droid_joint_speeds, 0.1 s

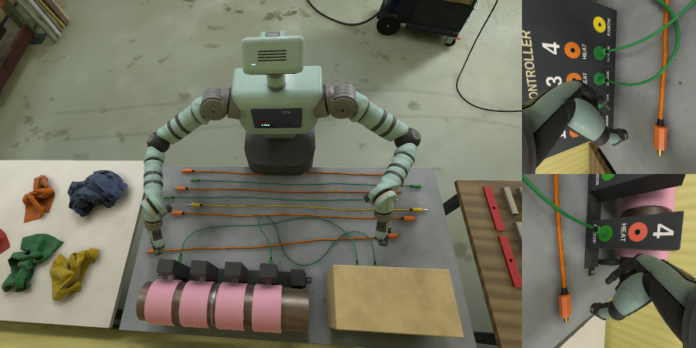R joints 22 64 -15 91 61 -61 -7, 544 -487 938, 25 -52 -82, 86 51 -6, 24, tips 12 14 104, 13 65 105, 5 37 62. L joints 17 63 -15 113 60 -88 25, 472 417 944, 8 54 -84, -91 37 15, 24, tips 13 -14 105, 13 -64 106, 6 -36 62. Torso joints 294. Base. Camera 763 62 2059, -44 -11 -89, -6 99 -9

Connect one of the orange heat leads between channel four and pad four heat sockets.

[0.01, -0.21, 0.08, -0.14, -0.47, -0.26, 0.78, 0.70, 0.000, 0.000, 0.000, 0.000, 0.000, 0.000, 0.000, 0.000, 0.000, -0.27, -0.11, 0.12, 0.09, -0.45, -0.23, 0.72, 0.70, 0.000, 0.000, 0.000, 0.000, 0.000, 0.000, 0.000, 0.000, 0.000, -0.003, 0.000, 0.000, 0.00]
